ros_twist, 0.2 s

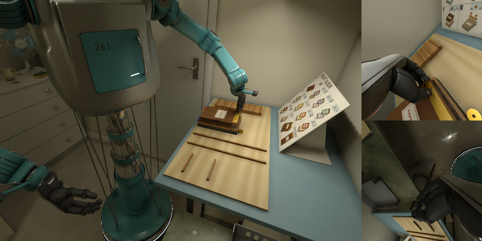R 369 -242 116, 70 72 -2, -4 1 -100, 24, tips 15 27 124, 21 67 125, 5 66 125. L 320 520 93, 0 0 -100, 35 -94 0, 18, tips 15 -29 124, 24 -62 125, 7 -62 125. Base. Camera 741 -268 540, -64 57 -52, 67 74 -1

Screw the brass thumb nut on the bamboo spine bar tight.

right_twist: {linear: {x: 0.000, y: 0.000, z: 0.000}, angular: {x: 0.00, y: 0.00, z: 0.00}}
right_gripper: {position: 0.025}
right_thumb: {thumb_x: 0.000, thumb_y: 0.000, thumb_z: 0.000}
right_index: {index_x: 0.000, index_y: 0.000, index_z: 0.000}
right_middle: {middle_x: 0.000, middle_y: 0.000, middle_z: 0.000}
left_twist: {linear: {x: 0.000, y: 0.000, z: 0.000}, angular: {x: 0.00, y: 0.00, z: -0.13}}
left_gripper: {position: 0.003}
left_thumb: {thumb_x: 0.000, thumb_y: 0.000, thumb_z: 0.000}
left_index: {index_x: 0.000, index_y: 0.000, index_z: 0.000}
left_middle: {middle_x: 0.000, middle_y: 0.000, middle_z: 0.000}
cmd_vel: {linear: {x: 0.000, y: 0.000}, angular: {z: 0.00}}
